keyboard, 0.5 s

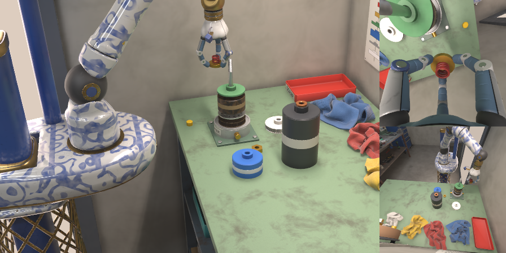R 41 711 1682, 1 100 0, -73 0 69, 42, tips 0 -29 146, 25 15 146, -25 14 146. Base. Camera 926, -3 49 87, 100 7 0

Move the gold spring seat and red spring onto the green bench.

> a31 f109 w28 x15
